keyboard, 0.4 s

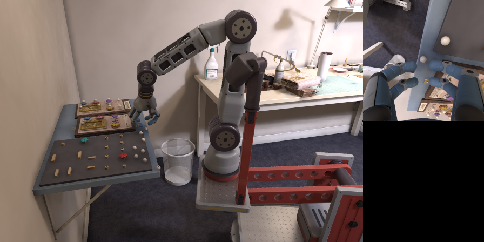R -165 539 1069, -13 97 22, -88 -1 -47, 22, tips 18 -19 131, 18 19 130, -18 19 131, -18 -19 131. Base. Camera 1382, 0 44 90, 100 0 0

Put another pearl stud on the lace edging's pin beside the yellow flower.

> a1 f14 w1 x6 thumb 0 3 -1 index 0 -4 -2 middle 0 -5 -2 ring 0 5 -2
